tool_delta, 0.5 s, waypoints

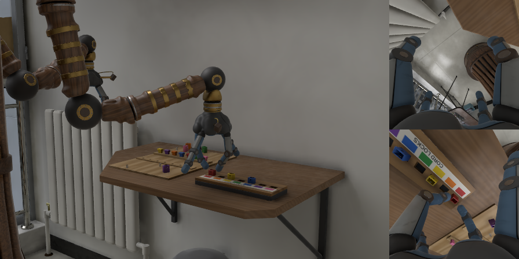R 58 374 1496, 0 100 0, -78 0 62, 31, tips 0 -25 179, 142 0 161, 0 25 179, -144 0 159. L -455 257 1986, 0 100 0, 88 0 -48, 195, tips 0 110 179, 110 0 179, 0 -110 179, -110 0 179. Camera 432, 0 17 99, 100 0 0

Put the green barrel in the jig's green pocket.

R434556468500500529491t500505499i502500497m500495499r499500499 L500500500
